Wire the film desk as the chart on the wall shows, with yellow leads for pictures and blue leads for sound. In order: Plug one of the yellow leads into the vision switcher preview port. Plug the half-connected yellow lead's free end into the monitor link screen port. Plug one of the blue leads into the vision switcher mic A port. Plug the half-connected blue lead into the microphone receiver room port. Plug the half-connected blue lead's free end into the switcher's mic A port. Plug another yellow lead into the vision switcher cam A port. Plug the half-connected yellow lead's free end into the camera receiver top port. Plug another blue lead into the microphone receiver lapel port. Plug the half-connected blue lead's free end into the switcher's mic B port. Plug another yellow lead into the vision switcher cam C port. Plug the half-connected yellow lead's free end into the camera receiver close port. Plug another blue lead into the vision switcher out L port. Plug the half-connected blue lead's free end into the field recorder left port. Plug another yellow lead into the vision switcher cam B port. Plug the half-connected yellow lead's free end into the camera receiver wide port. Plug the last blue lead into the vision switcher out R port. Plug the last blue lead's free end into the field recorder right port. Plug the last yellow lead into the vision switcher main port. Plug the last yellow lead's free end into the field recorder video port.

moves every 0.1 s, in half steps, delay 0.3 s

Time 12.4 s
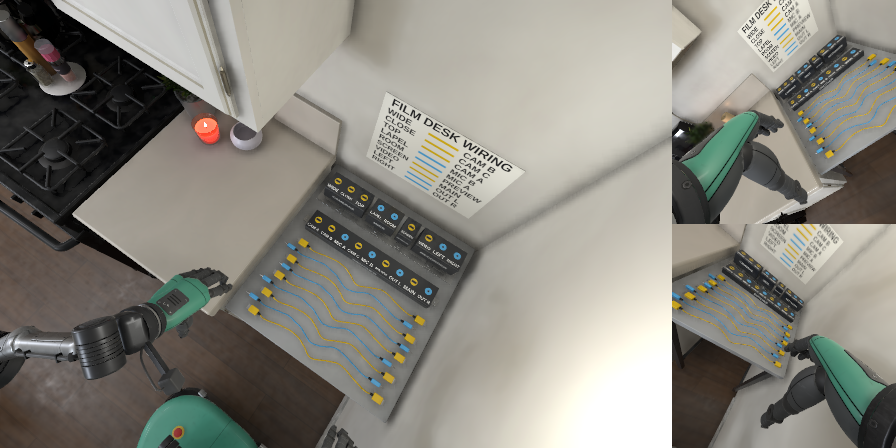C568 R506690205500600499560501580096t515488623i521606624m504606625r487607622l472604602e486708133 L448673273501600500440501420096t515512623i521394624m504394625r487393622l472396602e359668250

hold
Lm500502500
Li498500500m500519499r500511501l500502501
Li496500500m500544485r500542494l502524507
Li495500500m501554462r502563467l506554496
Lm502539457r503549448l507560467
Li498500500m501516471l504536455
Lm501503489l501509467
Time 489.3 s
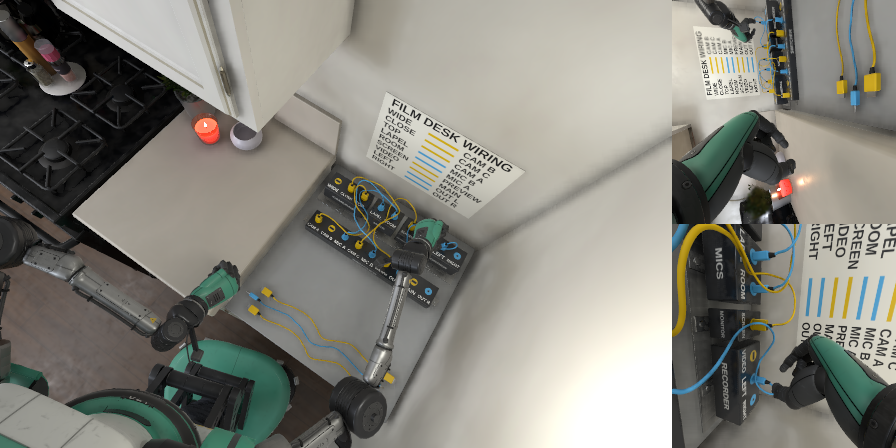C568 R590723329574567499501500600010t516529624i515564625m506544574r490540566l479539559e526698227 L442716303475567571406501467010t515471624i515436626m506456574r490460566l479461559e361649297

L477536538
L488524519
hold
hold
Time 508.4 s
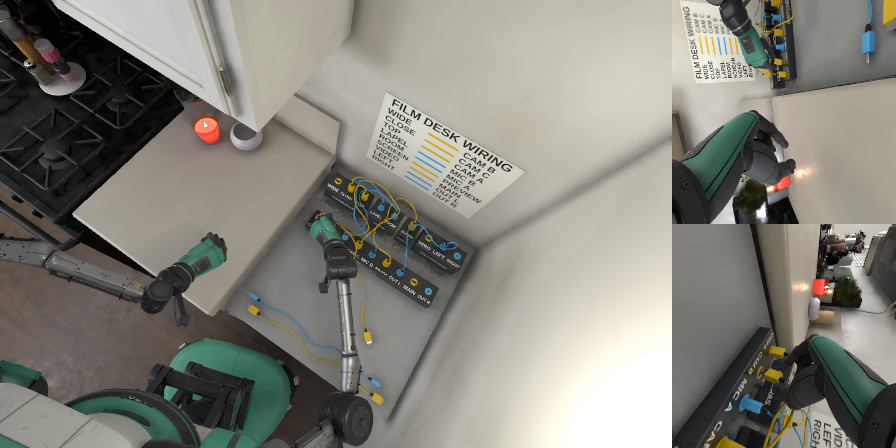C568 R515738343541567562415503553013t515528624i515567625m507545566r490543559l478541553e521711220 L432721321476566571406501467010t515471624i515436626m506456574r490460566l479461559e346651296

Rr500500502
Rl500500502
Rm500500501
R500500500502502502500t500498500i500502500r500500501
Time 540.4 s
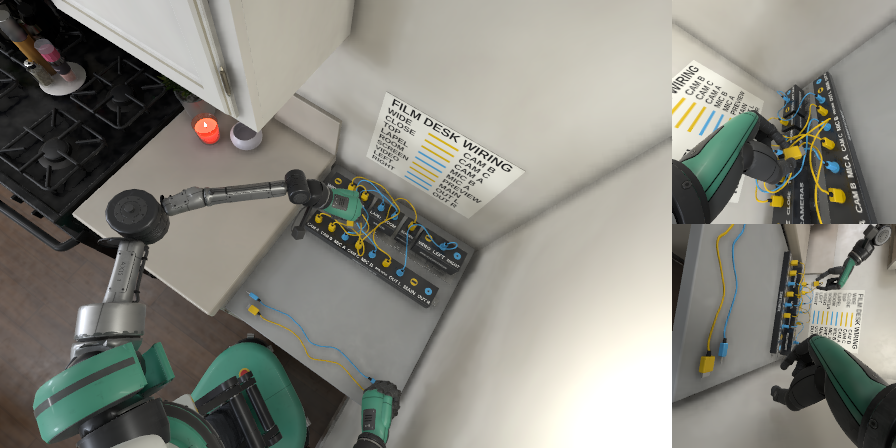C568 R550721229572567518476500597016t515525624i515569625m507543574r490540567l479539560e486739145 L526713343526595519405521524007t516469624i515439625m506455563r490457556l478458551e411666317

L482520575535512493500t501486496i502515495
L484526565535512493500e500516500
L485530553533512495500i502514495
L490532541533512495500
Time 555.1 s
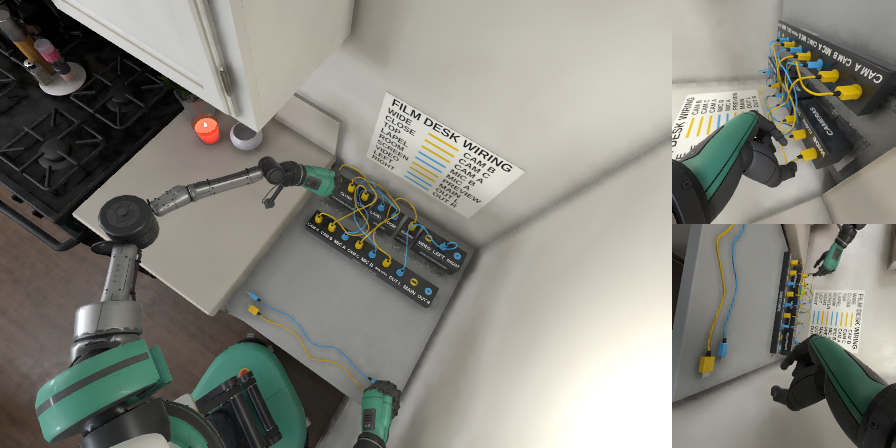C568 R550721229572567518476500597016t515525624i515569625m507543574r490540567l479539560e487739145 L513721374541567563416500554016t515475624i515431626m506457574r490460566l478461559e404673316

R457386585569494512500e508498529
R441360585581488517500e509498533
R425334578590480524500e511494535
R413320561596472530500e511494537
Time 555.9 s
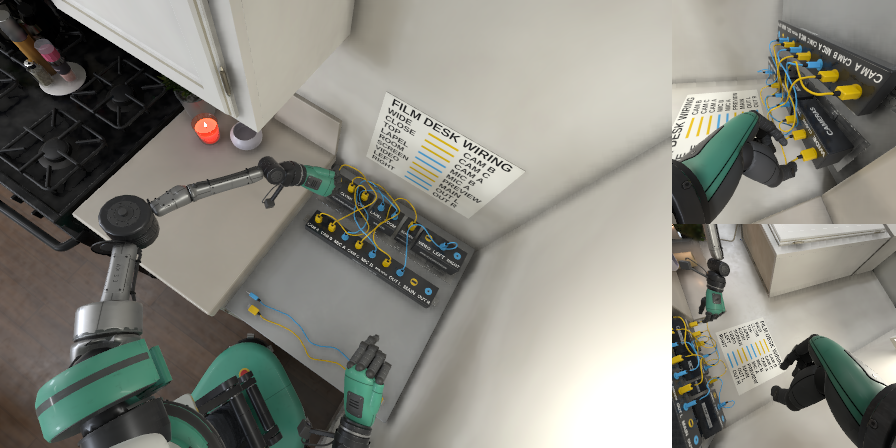C568 R534682256557545569474430566016t515525624i515569625m507543574r490540567l479539560e490738157 L513721374541567563416500554016t515475624i515431626m506457574r490460566l478461559e404673316

R433388460560458525500e510492525
R451418462547466518500e509492517
R468450473529478512500e507494509
R485476487516488505500e506498504
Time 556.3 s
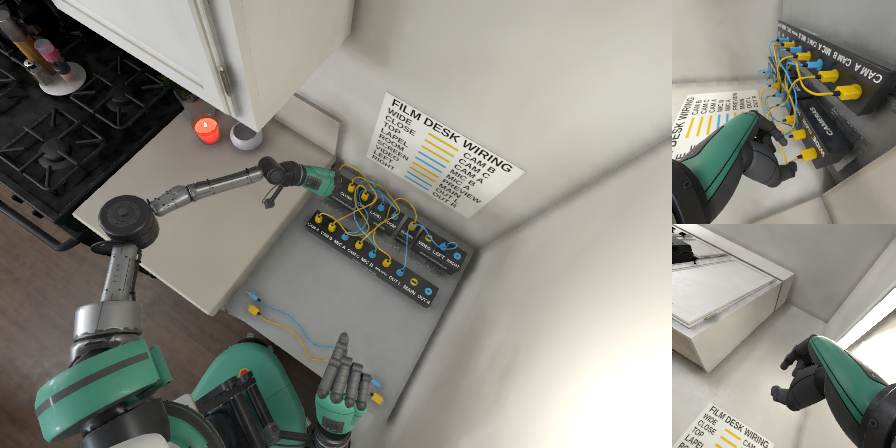C568 R511641257522496598489401498016t515525624i515569625m507543574r490540567l479539560e491736164 L513722374541567563416500554016t515475624i515431626m506457574r490460566l478461559e404673316

Re504500500
hold
hold
L500500498i500501500
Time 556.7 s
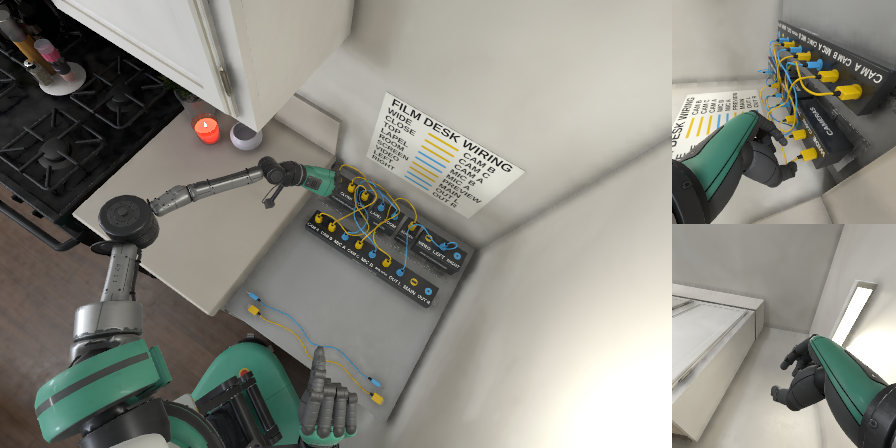C568 R503628251506474596502403474016t515525624i515569625m507543574r490540567l479539560e492735167 L513721374541567563416500554016t515475624i515431626m506457574r490460566l478461559e404673316

L503496488494496499500
L506492474488492497500i500502500
R500500498 L507486460480486494500t500499500i500501500
L511484447474480494500t499500500i500502499
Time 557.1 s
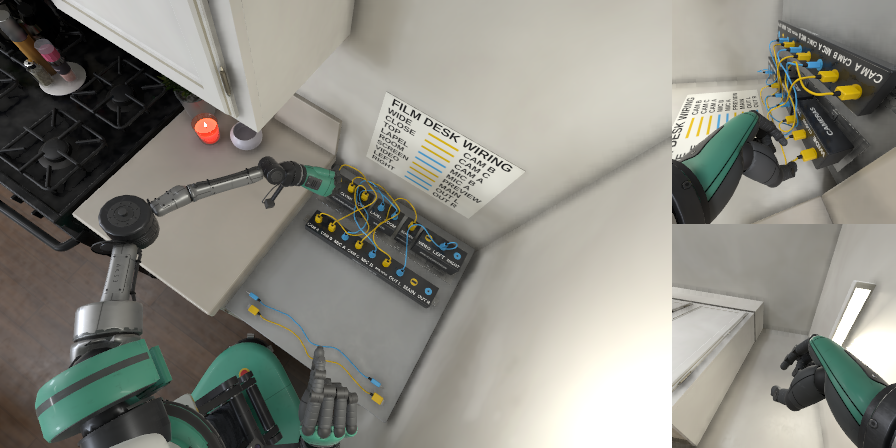C568 R503628251505474596502404474016t515525624i515569625m507543574r490540567l479539560e493735167 L513721374541567563416500554016t515475624i515431626m506457574r490460566l478461559e404673316

L514484431470478495500t500499500i500501500
L517486417468478495500t500501500
L520488407468476493500t500496499i500505499m500500499r500500499
L520490401468476493500t500500501i500501500m500499500r500501500
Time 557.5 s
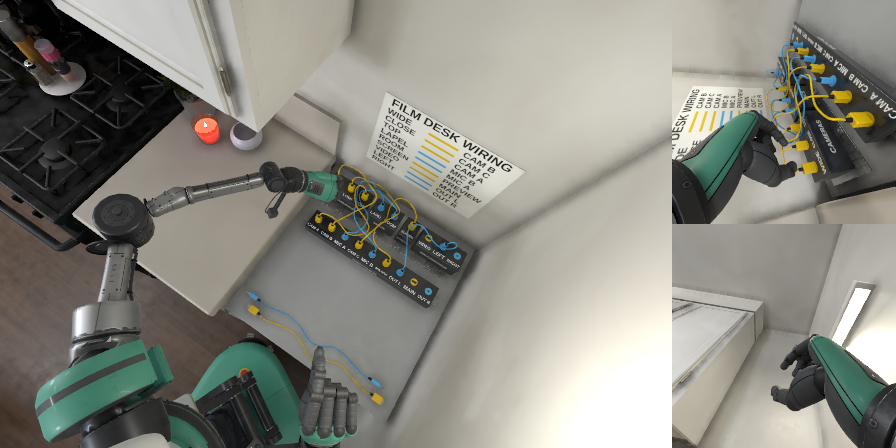C568 R503628251505474596502404474016t515525624i515569625m507543574r490540567l479539560e493735167 L515720366537573557411509545015t515474624i515432625m506457574r490460566l478461559e402671316

L521492399468478493500t500499500
L520494401468478493500t500501500m500500501r500500501e504498500
L520498401468476493500t500499500e512500501
L521500399468476493500e514500503
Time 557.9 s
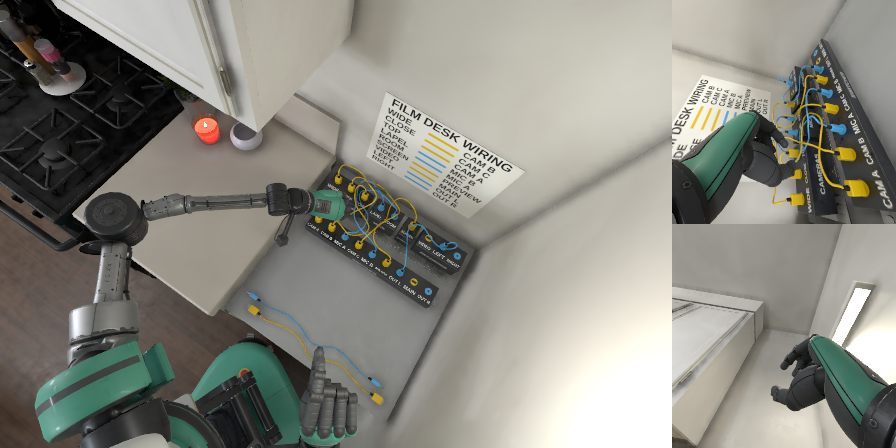C568 R503628251505474596502404474016t515525624i515569625m507543574r490540567l479539560e493735167 L519717346532583545406521527012t515473624i515435625m506457574r490460566l478461559e400669316

Re497504508 L519502399468478493500
L518504401468478493500i500501500
L520504403466476493500
L518510401466476493500
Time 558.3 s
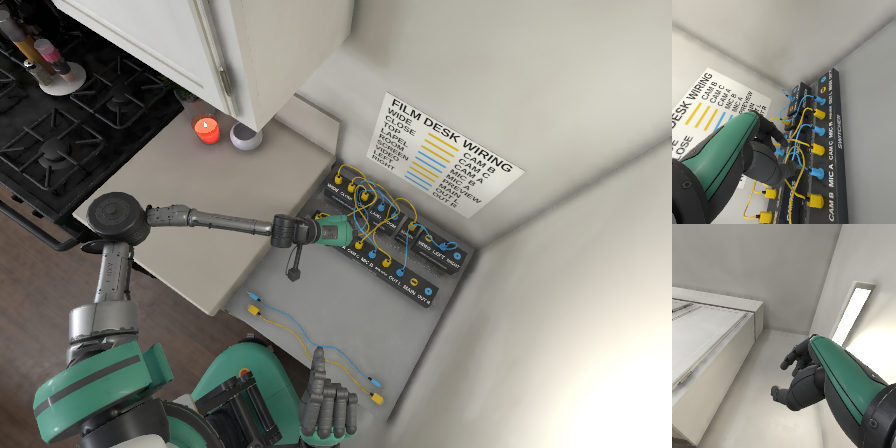C568 R503628251505474596502404474016t515525624i515569625m507543574r490540567l479539560e493735166 L523717328530589533405529508013t515473624i515434626m506457575r490460566l478461560e402669316

L518510401468478493500
L518514401470478493500t500499500
L518518401468478495500
L518518401468478493500
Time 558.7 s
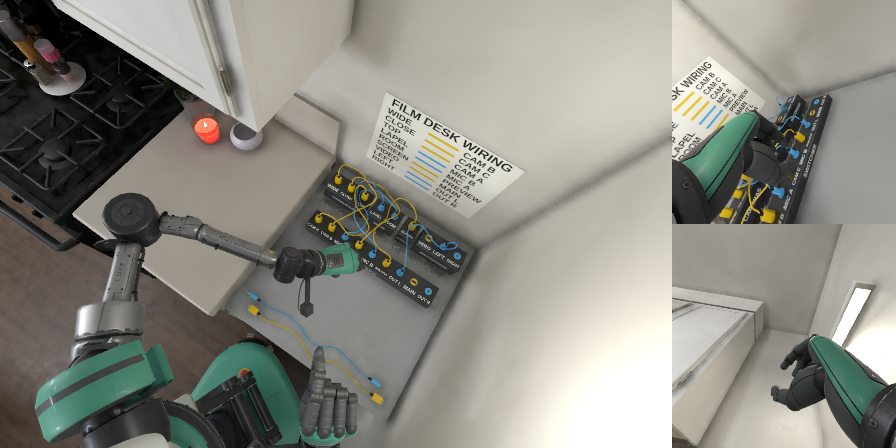C568 R503628251505474596502404474016t515525624i515569625m507543574r490540567l479539560e492735167 L527719304531594515408534482012t515473625i515434626m506457575r490460567l478461560e408671317

L518522403468476493500e561530489
L516526403468476493500i500501500
L516528405470478493500
L516532409470478493500t500499500
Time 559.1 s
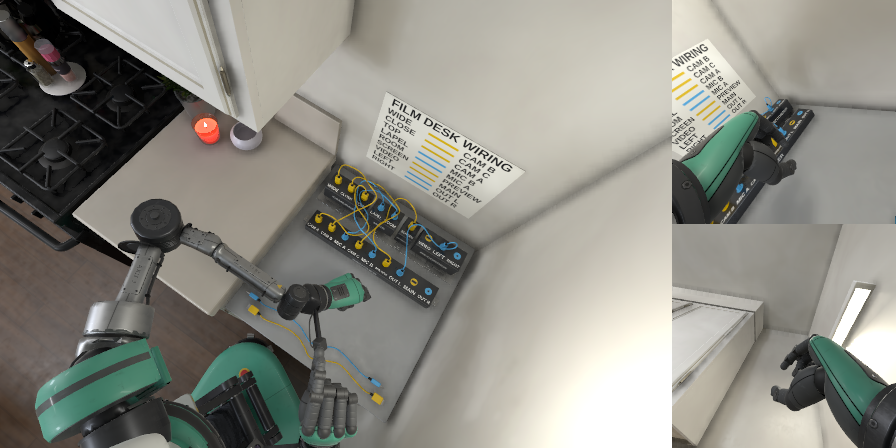C568 R503628251505474596502404474016t515525624i515569625m507543574r490540567l479539560e492735167 L532722282535594499414532461011t515472624i515434626m506457575r490460567l478461560e419677316

L515534417468478493500e555546470
L512536425468478495500
L510536435470478495500
L507536442470478493500
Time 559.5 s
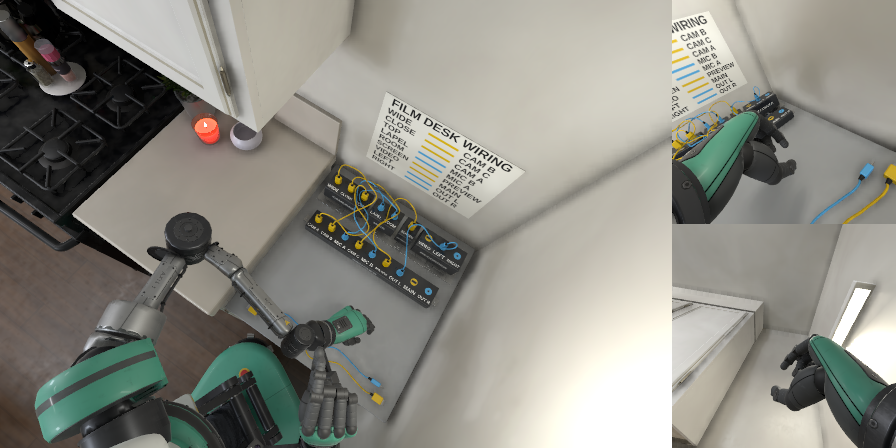C568 R503628251505474596502404474016t515525624i515569625m507543574r490540567l479539560e492735167 L536728262541590484423525441011t515471625i516435626m506457575r490460567l478461560e432686311

L506536454470478493500
L505534462470480493500
L504530472476484494500e506532478
L502526478484488497500e505522484
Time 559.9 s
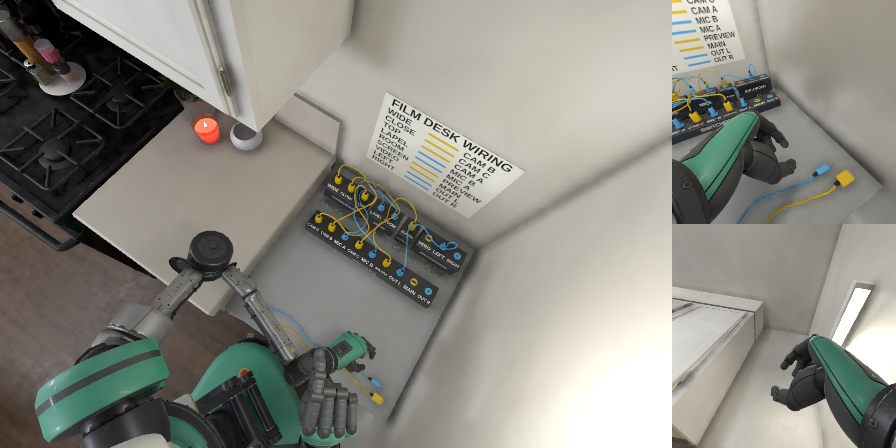C568 R503628251505474596502404474016t515525624i515569625m507543574r490540567l479539560e492735167 L538735247549583472435512425010t515471624i516435626m506457575r490460567l478461560e441697305

L501520486492494499500
L501514490
hold
hold
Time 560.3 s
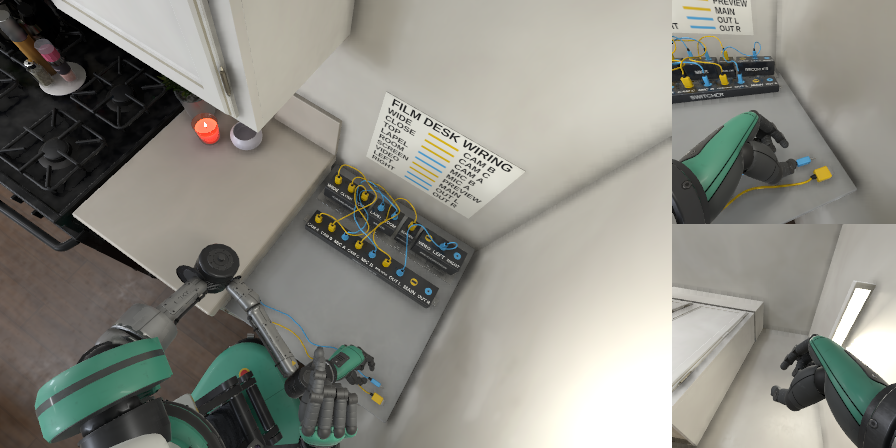C568 R503628251505474596502404474016t515525624i515569625m507543574r490540567l479539560e492735167 L540742240556575464445501416010t515471624i516435626m506457575r490460567l478461560e442704300

hold
hold
L500500500
hold
hold
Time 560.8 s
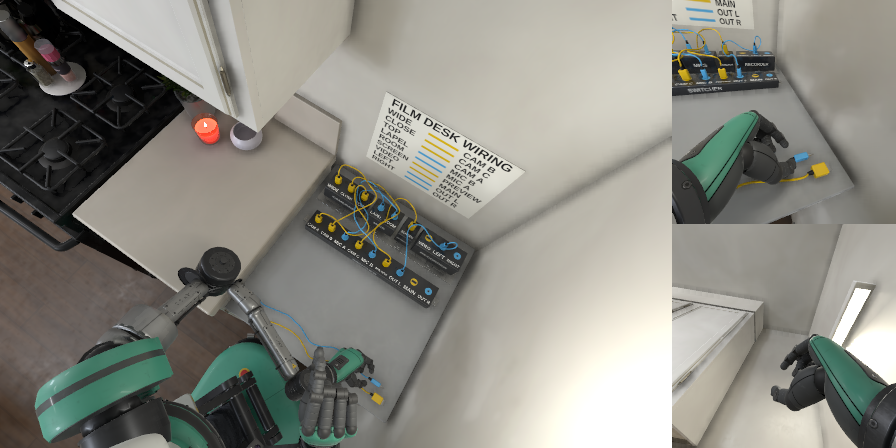C568 R503628251505474596502404474016t515525624i515569625m507543574r490540567l479539560e492735167 L540744239556575464446500416010t515471624i516435626m506457575r490460567l478461560e443705299

L506504495
L515510491
L519518488500498498500
L519524490
L515526489
L511524493
L506520495
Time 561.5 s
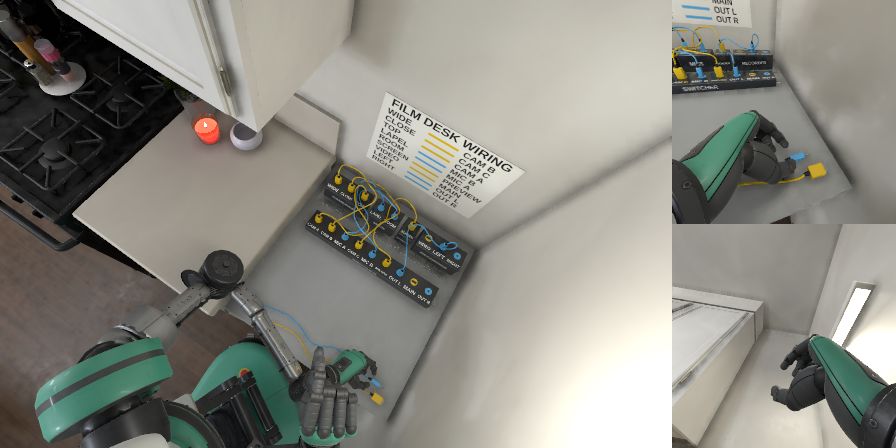C568 R503628251505474596502404474016t515525624i515569625m507543574r490540567l479539560e492735167 L543746238556574464446500416010t515471624i516435626m506457575r490460567l478461560e445707296

L502514498e504500498
L500506500
hold
hold
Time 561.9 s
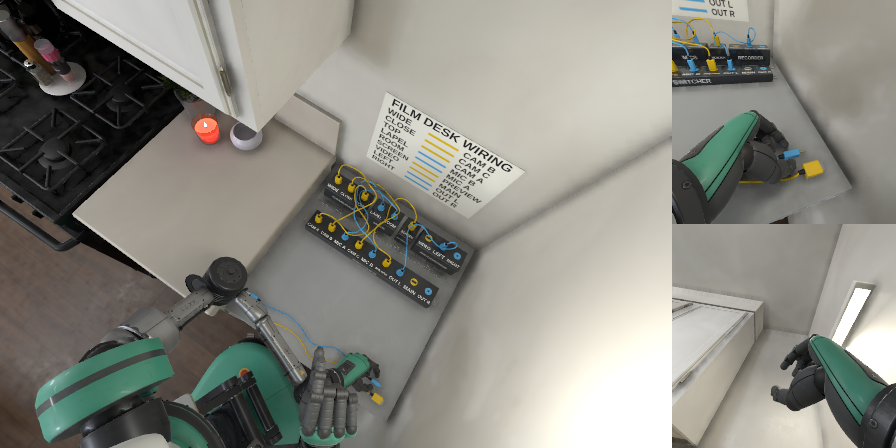C568 R503628251505474596502404474016t515525624i515569625m507543574r490540567l479539560e492735167 L545751236557574464447500415010t515471624i516435626m506457575r490460567l478461560e446709293

Lt499495500i500506500
hold
Lt499495500i500507500
Lt498495500i500507500
Lt499495500i501508500
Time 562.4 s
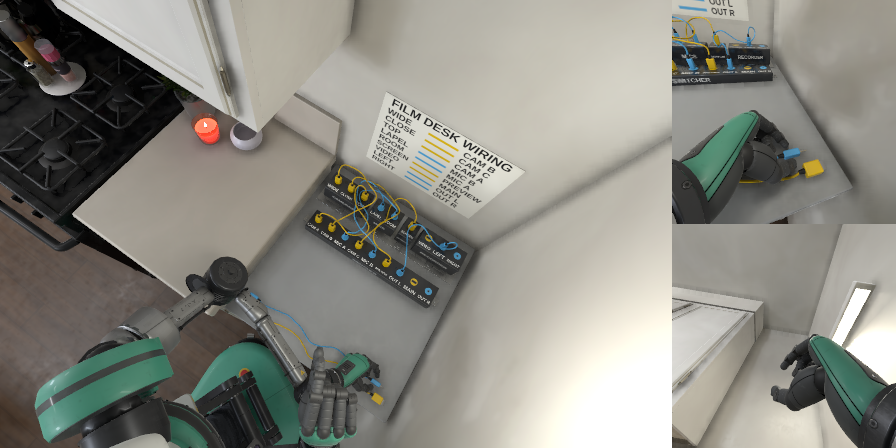C568 R503628251505474596502404474016t515525624i515569625m507543574r490540567l479539560e492735167 L545751236557574464447500415009t516470625i516436626m506457575r490460567l478461560e447709294

Lt499494498i501508497r500500499
Lt501482493i504520491m500500497r500500497l501500498
Lt502471487i506530485
L500500500t502468484i504532482m500500497r500500497l501499497
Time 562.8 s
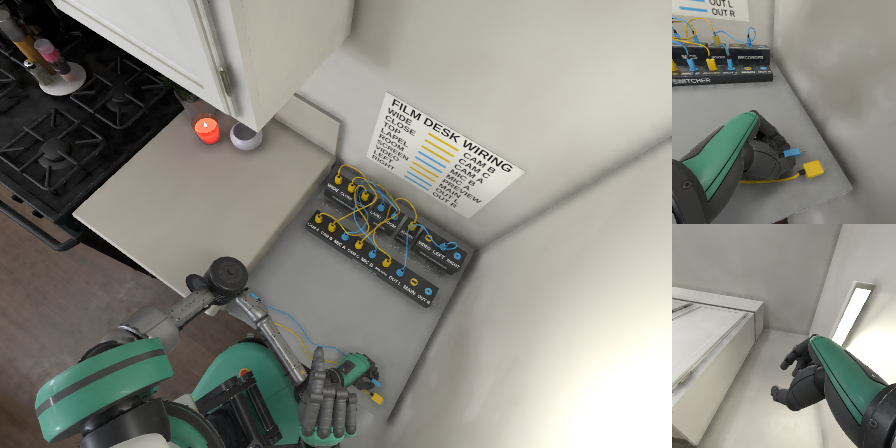C568 R503628251505474596502404474016t515525624i515569625m507543574r490540567l479539560e492735167 L545751236557574464447501415001t516465625i516442627m506457575r490460567l478461560e447709294

L500494500t503468484m500500497r500500497
Re500498498 L500484500t503469485i506532483m500500497r500500497l500500498
L500476500t502476490i504526488m500500497r500500497l500500498
L500476502t501484494i502518493m500500497r500500497l500500498
